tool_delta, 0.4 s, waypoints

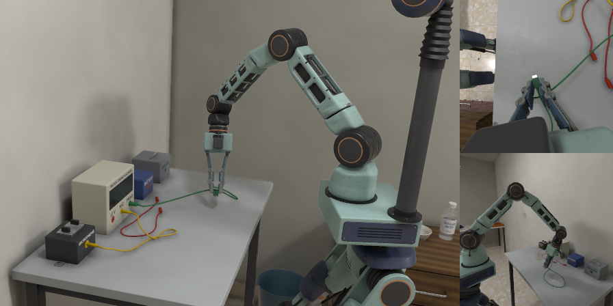R -7 649 1606, 2 93 -37, -100 0 -5, 15. Base. Camera 727, 2 31 95, 100 -6 0

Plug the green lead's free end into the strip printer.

R454525475480500547493 B500500500
